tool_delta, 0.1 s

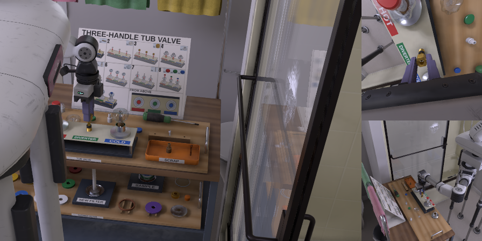R -241 735 1214, -1 100 0, 18 1 98, 21. Base. Camera 1700, 3 52 85, 100 -7 0

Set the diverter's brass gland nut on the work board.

R500500475500500500494 B500500500
